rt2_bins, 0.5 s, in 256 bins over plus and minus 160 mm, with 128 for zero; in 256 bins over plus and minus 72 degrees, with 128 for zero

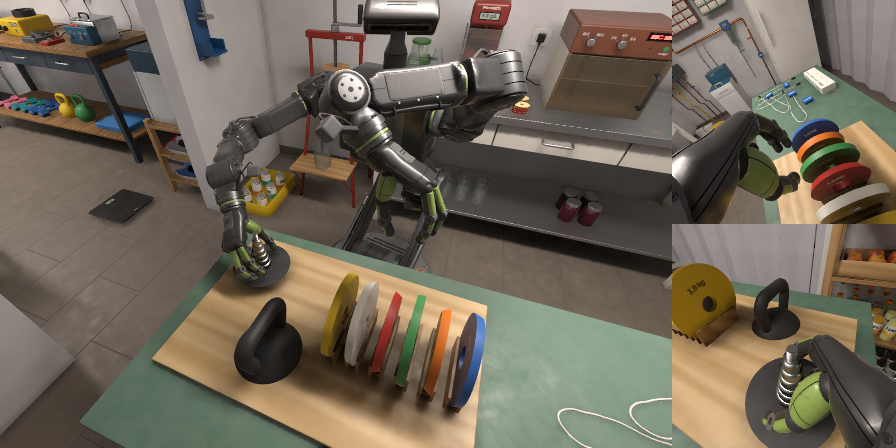R 596 -27 57, -19 58 -79, 95 31 0, 69, tips 15 4 124, 22 82 126, 6 93 125, -10 41 61, -22 40 55. L 564 281 278, 23 19 -96, 19 -97 -14, 35, tips 15 -23 124, 24 -72 126, 6 -74 125, -10 -40 66, -22 -39 60. Base. Camera 940 396 637, -62 -41 -67, -54 84 -1

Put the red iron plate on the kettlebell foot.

0 128 128 128 128 128 128 89 128 132 128 128 127 127 128 123 128 128 128 130 128 127 131 128 128 128 128 128 128 213 128 122 127 127 134 127 128 133 127 128 128 127 128 128 128 128 128 128
